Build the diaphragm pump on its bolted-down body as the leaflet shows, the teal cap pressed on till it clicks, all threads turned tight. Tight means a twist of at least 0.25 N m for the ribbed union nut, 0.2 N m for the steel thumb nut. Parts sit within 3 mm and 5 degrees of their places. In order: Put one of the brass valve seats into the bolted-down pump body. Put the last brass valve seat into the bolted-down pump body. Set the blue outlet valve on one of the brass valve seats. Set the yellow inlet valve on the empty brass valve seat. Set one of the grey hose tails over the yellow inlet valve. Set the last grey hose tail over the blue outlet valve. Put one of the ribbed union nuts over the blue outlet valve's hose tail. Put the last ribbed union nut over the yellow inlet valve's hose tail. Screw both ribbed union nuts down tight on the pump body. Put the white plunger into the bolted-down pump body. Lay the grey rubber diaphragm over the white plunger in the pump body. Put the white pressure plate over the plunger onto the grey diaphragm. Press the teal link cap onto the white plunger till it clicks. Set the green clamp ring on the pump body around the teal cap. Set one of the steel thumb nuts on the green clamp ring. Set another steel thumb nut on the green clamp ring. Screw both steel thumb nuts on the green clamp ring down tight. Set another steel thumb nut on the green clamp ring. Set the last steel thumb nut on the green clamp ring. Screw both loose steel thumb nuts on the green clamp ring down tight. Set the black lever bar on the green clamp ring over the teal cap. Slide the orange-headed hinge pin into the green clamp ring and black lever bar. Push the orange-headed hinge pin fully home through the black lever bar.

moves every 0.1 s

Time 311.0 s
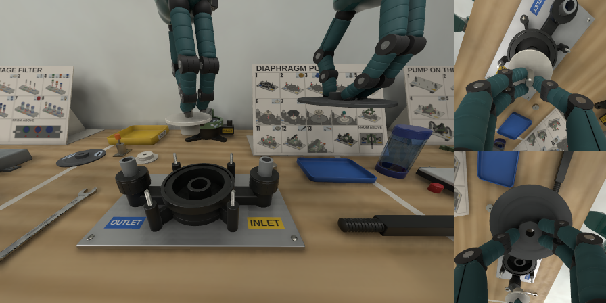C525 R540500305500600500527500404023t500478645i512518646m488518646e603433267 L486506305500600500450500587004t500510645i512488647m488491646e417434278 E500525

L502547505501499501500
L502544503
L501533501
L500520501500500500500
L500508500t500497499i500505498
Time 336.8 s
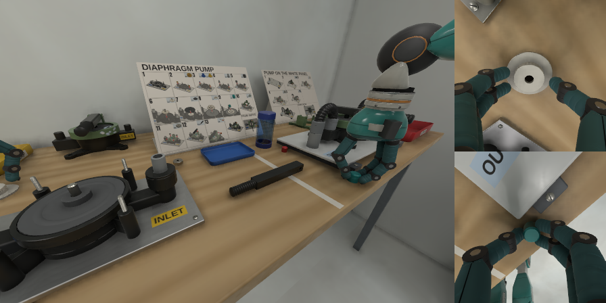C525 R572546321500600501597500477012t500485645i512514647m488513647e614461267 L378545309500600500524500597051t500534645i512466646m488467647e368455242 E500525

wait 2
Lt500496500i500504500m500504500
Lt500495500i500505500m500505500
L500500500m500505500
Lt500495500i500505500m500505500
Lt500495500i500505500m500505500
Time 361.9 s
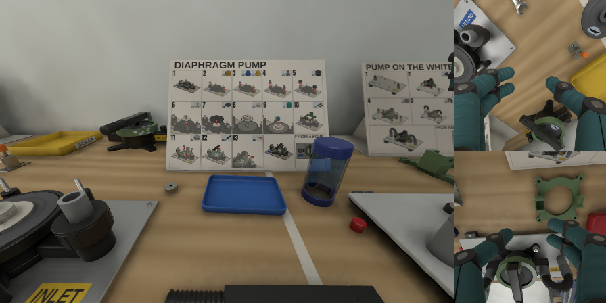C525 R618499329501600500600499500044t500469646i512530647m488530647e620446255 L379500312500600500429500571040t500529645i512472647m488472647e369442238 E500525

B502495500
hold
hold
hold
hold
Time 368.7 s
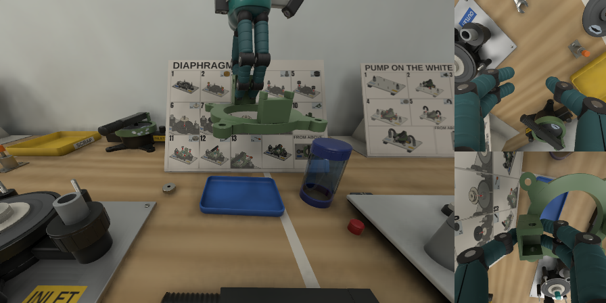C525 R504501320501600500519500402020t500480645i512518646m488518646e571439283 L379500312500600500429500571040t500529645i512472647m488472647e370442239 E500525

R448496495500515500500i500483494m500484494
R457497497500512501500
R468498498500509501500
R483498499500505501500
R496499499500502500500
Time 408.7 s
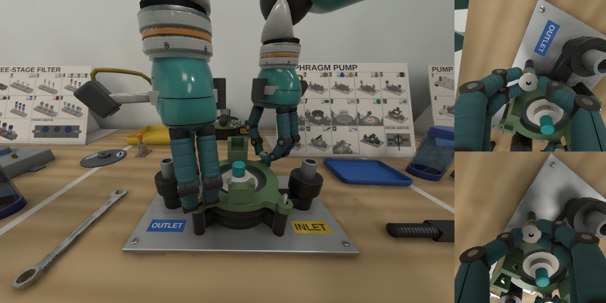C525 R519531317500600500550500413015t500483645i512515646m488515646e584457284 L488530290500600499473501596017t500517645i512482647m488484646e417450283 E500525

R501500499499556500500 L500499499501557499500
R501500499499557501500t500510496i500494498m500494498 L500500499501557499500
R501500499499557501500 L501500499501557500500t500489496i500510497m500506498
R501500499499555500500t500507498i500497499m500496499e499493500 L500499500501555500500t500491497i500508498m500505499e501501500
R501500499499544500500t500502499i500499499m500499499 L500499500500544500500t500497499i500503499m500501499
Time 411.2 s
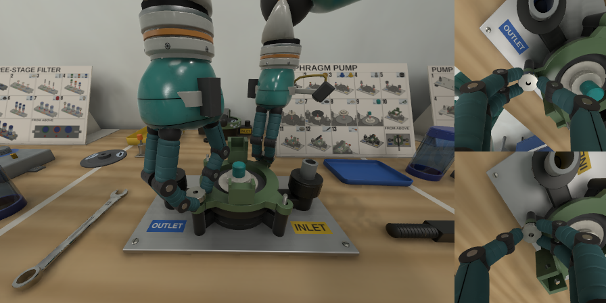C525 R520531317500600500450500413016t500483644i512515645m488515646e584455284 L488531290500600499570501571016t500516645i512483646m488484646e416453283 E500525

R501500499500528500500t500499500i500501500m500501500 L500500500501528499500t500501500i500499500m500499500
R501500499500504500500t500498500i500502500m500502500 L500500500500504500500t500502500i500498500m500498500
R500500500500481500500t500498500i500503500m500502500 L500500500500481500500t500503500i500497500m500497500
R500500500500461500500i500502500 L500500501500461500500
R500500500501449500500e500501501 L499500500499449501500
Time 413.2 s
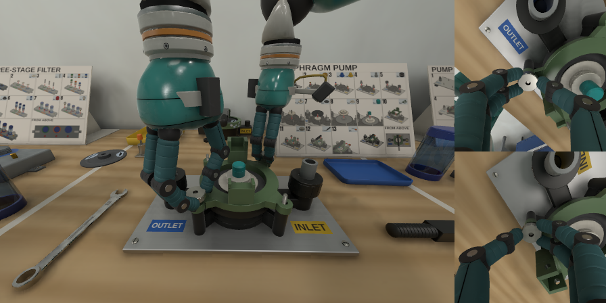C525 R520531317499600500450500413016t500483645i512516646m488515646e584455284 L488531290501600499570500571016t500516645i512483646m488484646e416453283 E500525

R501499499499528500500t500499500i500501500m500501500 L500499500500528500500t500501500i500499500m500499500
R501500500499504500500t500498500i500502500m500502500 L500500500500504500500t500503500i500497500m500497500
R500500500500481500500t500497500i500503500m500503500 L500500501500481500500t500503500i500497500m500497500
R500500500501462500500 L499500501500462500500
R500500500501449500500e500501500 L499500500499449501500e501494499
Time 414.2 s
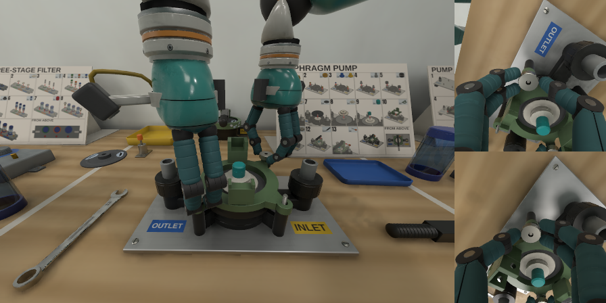C525 R519531317500600499571500429023t500479645i512519647m488519647e584458284 L488531290500600500449500586022t500520645i512480647m488481646e417451283 E500525

R499500499501470500500 L500499499500471500500i500504500e500495500
R499500500501485500500t500501499i500500499m500499499 L499500499499485500500t500497499i500503499m500503499
R500500500500495500500t500503499i500498499m500499499 L500500500t500493497i500506498m500505498
L501499500500499500500t500495498i500502499m500502499
Rt500502500i500499500 L501500500t500494498i500504499m500503499
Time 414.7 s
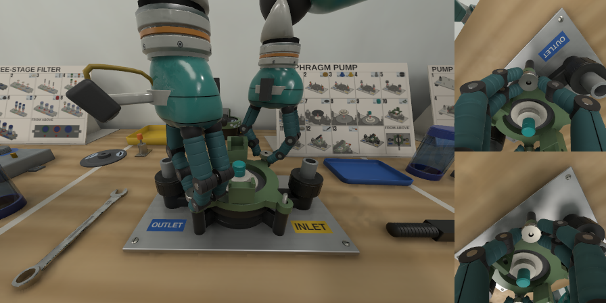C525 R519530317500600500584500445019t500481645i512517646m488516646e584458284 L487530290500600499433501574017t500517645i512483647m488484646e417450283 E500525

Rt500505498i500496499m500495499 Li500505498m500503499
R500500500500503500500t500510496i500492497m500491497 L500499500500503500500t500494498
R500500500500512500500t500511496i500491497 L501499500501512500500
R501499500500525500500t500508497i500493498m500493498 L501500500501525500500i500505499
R501499500500540500500t500507498i500495499m500495499e499494499 L501500500501540500500t500493498m500503499
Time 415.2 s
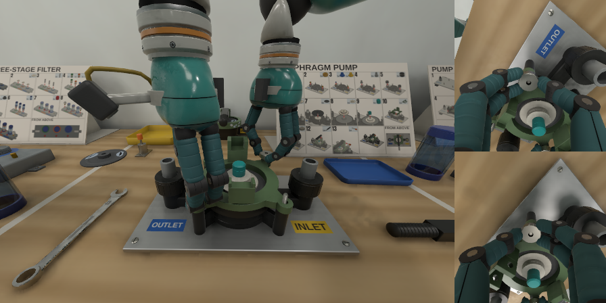C525 R519530317500600500565500424016t500482645i512515646m488515646e584458284 L488530290500600500456500590017t500517645i512483646m488484646e417450283 E500525

R501499500500551500500i500496499 L501499500501551499500m500504499
R501499500500556501500t500506498 L501499500501556499500i500506498
R501500500499557501500 L501500499501557500500t500493497e501501501
R501500500499558501500m500496498 L501500499501558500500t500494498i500505498m500503499
R501500499499555500500t500504499i500497499m500497499e498493499 L501499500500555500500t500496499i500503499m500502500
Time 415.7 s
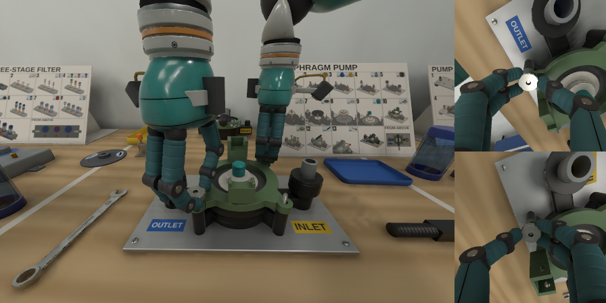C525 R519530317500600500476500403016t500482645i512516646m488515647e584456284 L488530290500600500548500588016t500517645i512483647m488484646e416452283 E500525

R501499499500544500500t500501500i500499500m500499500 L500499500500544500500t500499500i500501500m500501500
R501500499500528500500t500499500i500501500m500501500 L500500500501528500500t500501500i500499500m500499500
R501500500500504500500t500498500i500502500m500502500 L500500500501504500500t500502500i500498500m500498500
R500500500500481500500t500497500i500504500m500503500 L499500501500481500500t500503500i500497500m500497500
R500500500500461500500t500497500i500504500m500503500 L499500501499461500500t500504500i500496500m500496500
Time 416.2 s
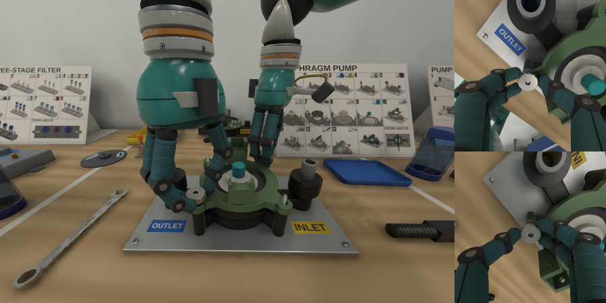C525 R520531317500600500454500411022t500479646i512518647m488518647e583455284 L488531290500600500567500575022t500519646i512480647m488481647e416453283 E500525

R500500500500448499500t500498500 L499500500499448500500e501495500
R499500500501444499500i500502500m500503500 L500500500499444500500t500503500i500499500m500499500
R499500500501443500500 L500500500499443500500m500499500
R499499500500443500500i500501500 L499500500500443501500
R499500500500445499500t500505500i500496500m500496500 L499500499499444501500t500495500i500505500m500504500
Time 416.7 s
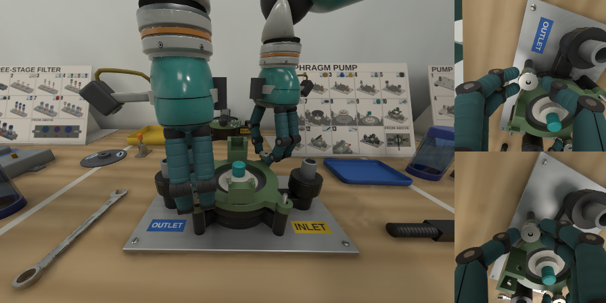C525 R519530317500600500547500412026t500478646i512521647m488521647e584457284 L488530290500600501477500597027t500523646i512478647m488479647e417451283 E500525

R500501500501456499500t500503499i500498499m500496499 L500500499499456500500i500506500m500505500
R500500500501472500500t500508498i500494499m500493498 L500500500500472500500t500498500i500501500m500501500e501495499
R500499500500496500500t500512495i500491497m500490496 L500500500500496500500t500495498i500504499m500504499
R500499500500519500500t500514494i500490496m500489496 L500500500500520500500t500493497i500505498m500505498
R500500500499539500500t500511496i500493498m500493498e499495500 L500500500500539500500t500495498i500504499m500503499
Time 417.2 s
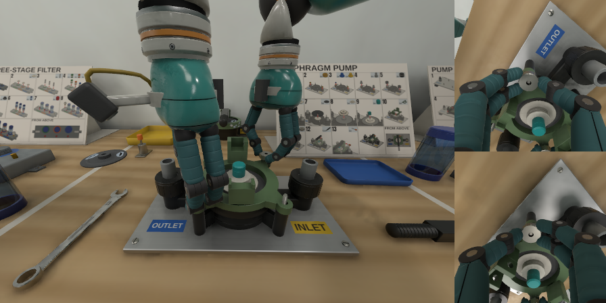C525 R519531317500600500566500425016t500482644i512515645m488515645e584458284 L487531290500600500456500590017t500517645i512483646m488484646e417450282 E500525

R501500500499551501500t500512496i500493498m500492498 L501499500501551500500t500495498i500503499m500503499
R501499500500556501500 L501500500501556500500t500494498i500505499m500504499
R501499499500557500500t500513495i500491497m500490497 L501500500501557500500t500493497i500506498m500505498e500502500
R501500499500558500500m500491497 L501499500501558499500t500491497i500507498m500506498
R501500499499556501500t500510496i500494498m500493497 L501499500500556499500t500493497i500505498m500505498
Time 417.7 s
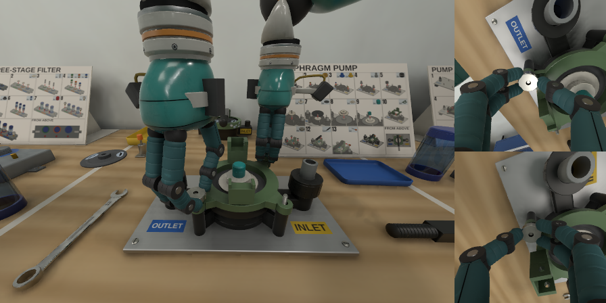C525 R520531317500600500466500406015t500483645i512515645m488515646e584456284 L488531290500600500557500582016t500517645i512483646m488484646e416452283 E500525

R501500500499544501500t500503499i500498499m500498499e499494500 L500499500500544500500t500498499i500502499m500502499
R501500500500528500500t500499500i500501500m500501500 L500499500501528500500t500501500i500499500m500499500
R500500499500504500500t500498500i500502500m500502500 L500499500501504500500t500503500i500498500m500498500
R500500500500481500500t500497500i500503500m500503500 L500500501500481500500t500504500i500497500m500497500e501496499
R500500500500461499500 L500500501499461500500t500503500i500497500
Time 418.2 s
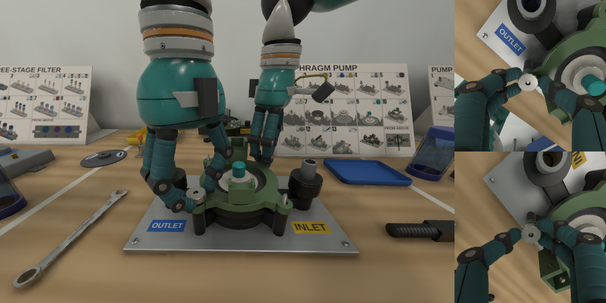C525 R520531317500600500454500411021t500480645i512518646m488518646e583455284 L488531290500600500567500575023t500520645i512481646m488481646e416453283 E500525

R499500500501448499500 L500500500499448500500m500498500
R499501500500444500500 L499501500499444500500m500499500
R499500500500443500500m500501500 L499500500499443501500e501495500
R499499500501443500500 L499499500499443501500t500501500m500499500
R500499500501445499500t500503501i500498501m500497501 L500500500500445500500t500497500i500504500m500503500
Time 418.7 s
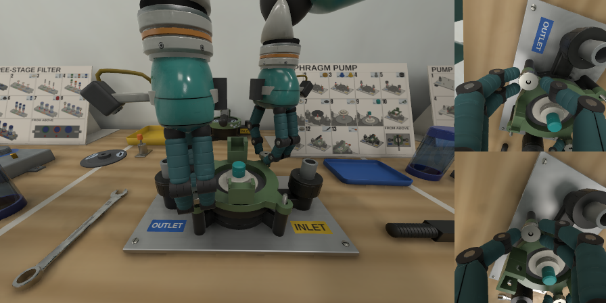C525 R519530317500600500556500417023t500479645i512519646m488519646e584457284 L488530290500600500467500594025t500521645i512479647m488479646e417451283 E500525

R500500500501456499500t500502500i500500501m500499500 L499500500500456500500i500505500m500504500
R499501500500472500500t500507498i500496499m500495499 L499500499499472500500
R500500500500496500500t500511495i500493497m500492497 L500500500500496500500t500499500i500501500m500501500
R500499500500519500500t500513494i500491496m500491496 L501500500500519500500t500495498i500504498m500503499
R501499500500539500500i500492497m500492497 L501500500500539500500t500494498i500505498m500504499e501500500
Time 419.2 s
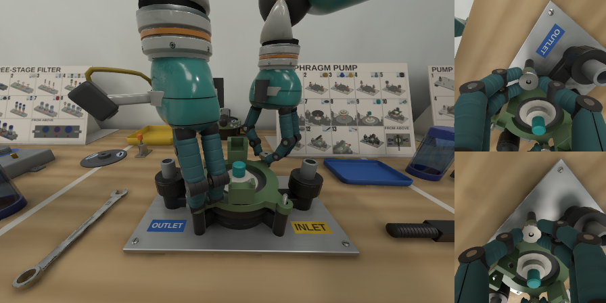C525 R519531317500600500566500424016t500483644i512516645m488515645e584458284 L488531290500600500456500590019t500518645i512482646m488483646e416451283 E500525

R501499500500552501500t500513495i500491497m500491497 L501500500501551500500t500495498i500504498m500503499
R501499500500556501500i500491498e500493499 L501500500501556500500t500495498i500505498m500503498
R501499500499557501500 L500500500501557500500t500494498i500507498m500505498
R501499500499557501500 L500499500501557500500t500492497i500508498m500506498
R501499499499555500500t500510497i500494498m500494498 L500499500501555500500t500494498i500506498m500505499e500501500
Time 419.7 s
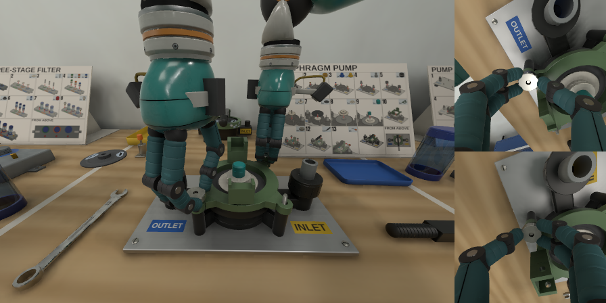C525 R520531317500600500466500406015t500483644i512516646m488515646e584456284 L488531290500600500557500582017t500517644i512483646m488484646e416453283 E500525

R501499499500543500500t500503499i500498499m500498499 L500500500500544500500t500498499i500502499m500502499
R501499499500528500500t500499500i500501500m500501500 L500499501500528500500t500501500i500499500m500499500
R500499500500504500500t500498500i500502500m500502500 L500499501500504500500t500503500i500497500m500497500
R500500500500481500500t500498500i500502500m500502500 L500500501500481500500t500502500m500498500
R500500500500461500500 L499500501500461500500
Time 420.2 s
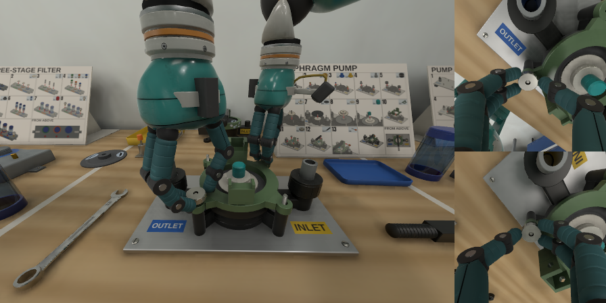C525 R520531317500600500454500411021t500480645i512518646m488518646e584455284 L488531290500600500567500575022t500520644i512480646m488481646e417453283 E500525

R500500500500449499500 L499500501500449500500e500495500
R499500500501444499500e499501501 L500500500500444500500
R499500500501442500500 L500500500499442500500
R499499500500443500500t500500499 L499499500499443500500
R499501499500445499500t500503501i500498501m500498501 L499501499499445500500t500498501i500499500m500502501
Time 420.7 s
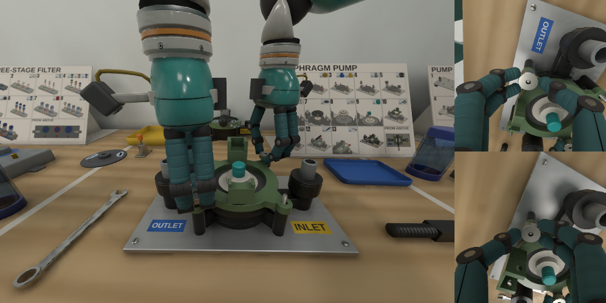C525 R519531317500600500556500417022t500479645i512518646m488518646e584457284 L488531290500600500467500594023t500520644i512480646m488481646e416451283 E500525

R500501500501456499500t500502500i500499500m500499500 L500500500500456500500m500503501
R500500500500470500500t500508498i500495499m500495499 L500500500500470500500t500501500m500499500
R500500500500485500500t500513494i500491496m500491496 L500500499499485500500t500498499i500503499m500501499
Rt500511495i500492497m500493497 Lt500493497i500507498m500504498
Rt500511496i500492498m500492498 L500500500500499500500t500486495i500513497m500511497
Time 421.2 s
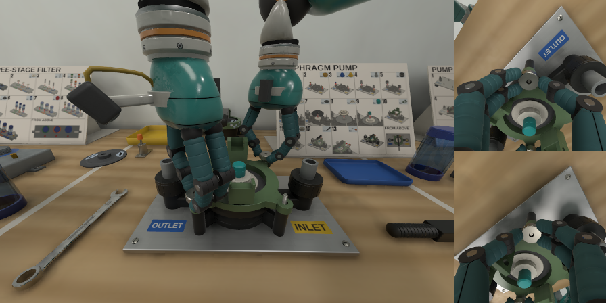C525 R519531317500600500583500444016t500483644i512515645m488516645e584458284 L488531290500600500434500575018t500518644i512482645m488483645e417450282 E500525

R500499499500500500500t500511496m500492498 Lt500486495
Ri500492498
R500499499500502500500t500512496m500491497 L500499500500502500500t500491497i500508498m500505499
R500499499500511500500t500513495i500491497 L500499499500512501500t500492497i500507498m500504499e502497500
R500499499500523501500m500491497 L500499499500524501500
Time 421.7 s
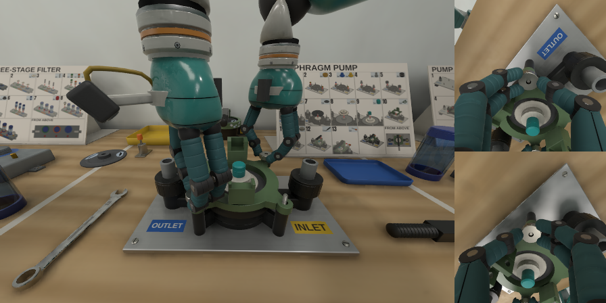C525 R519531317500600500576500434015t500483645i512515646m488515646e584458284 L488530290500600500444500583016t500517645i512483646m488485646e417450282 E500525

R500499499500539501500t500513495i500492497 L501499499500539500500
R500499499499551500500e499494500 L501500499500551500500
R500499499499556500500t500511496i500493498m500492498 L500500499501557499500
R500499499500558501500i500494498m500493498 L500499499501558499500e499501500
R500499499500558501500 L500499500501557500500t500490496i500509497m500506498
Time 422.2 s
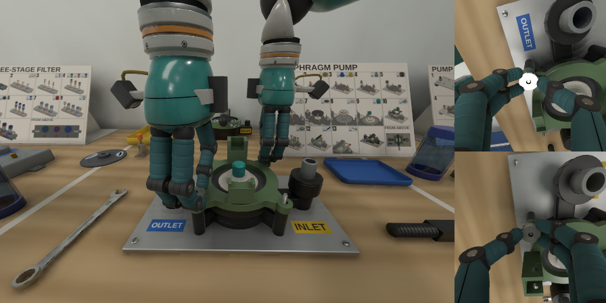C525 R519530317500600500487500401016t500482645i512515646m488515646e584456284 L488530290500600500538500593016t500517645i512483646m488485646e417452283 E500525

R501499499499555501500t500508497i500496498m500495498 L500499500501555500500t500492497i500507498m500505498
R500499499499544500500t500503499i500498499m500498499 L500499500500544500500t500497499i500502499m500502499
R500499499500529500500t500499500i500501500m500501500 L500499500500529500500t500501500i500499500m500499500
R500499499500504500500t500498500i500502500m500502500 L500500501500504500500t500502500i500498500m500498500
R500499500500481500500t500497500i500504500m500503500 L499500501500481500500t500503500i500497500m500497500e500496499
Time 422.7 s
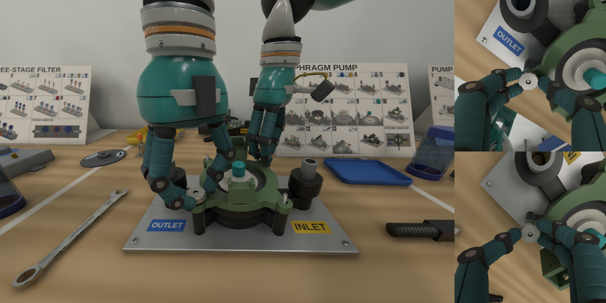C525 R520530317500600500443500418020t500479645i512516646m488517646e584455284 L488530290499600500576501565019t500518645i512481646m488483646e417453283 E500525

R500500500500461499500m500503500 L499500501500461500500
R500501500501448499500e499501500 L499500500500448500500
R499501500500444500500 L499500500500444500500
R499499500500443500500 L500499500500443500500
R500500500501442499500t500501500i500502500m500502500 L500500500499442501500i500501500
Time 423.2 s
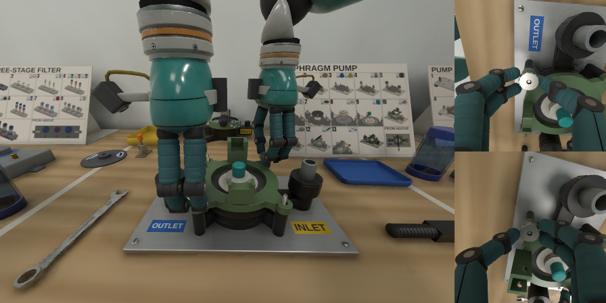C525 R519530317500600500538500407024t500478645i512519646m488519646e584457284 L488530290500600500487500599023t500521645i512479646m488481646e417451283 E500525

R500500500501445499500t500504500i500497501m500497500 L499500500499445501500t500497501i500503501m500503501e502494500
R500501500500457500500t500505500 L499500500500457500500i500504501
R499500500500472500500t500501500i500501500m500499500 L500500500500472500500t500499500i500501500m500499500
R500499500501496500500t500504498i500498499m500498499 L500500500500496500500t500495498i500504498m500503498
R500500500500519500500t500509496i500494497m500494497 L500500500500519500500t500491496i500507497m500507497
